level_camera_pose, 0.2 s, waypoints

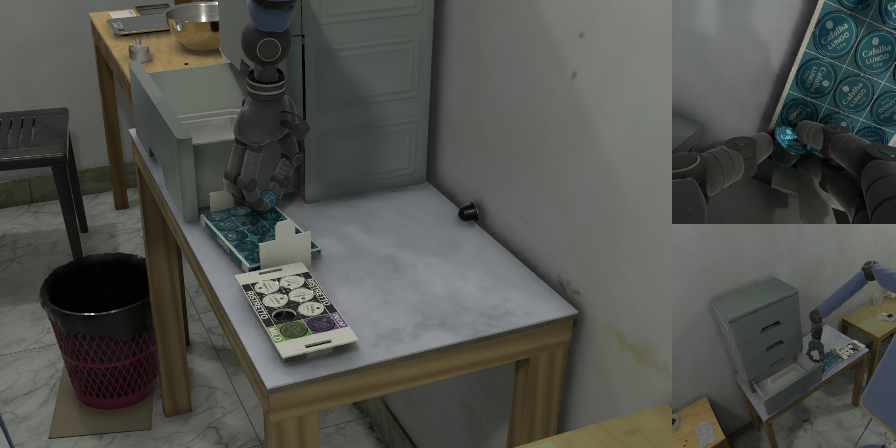R -116 651 1355, -4 100 8, -69 3 -72, 20, tips 0 -22 176, 15 20 177, -15 23 178. Base. Camera 695, 0 46 89, 100 0 0
R471663589496600508431503428020t500500500i500500500m500500500 B500500500

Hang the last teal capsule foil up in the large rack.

R476663589496600508424503435046t500485500i500516501m500513500
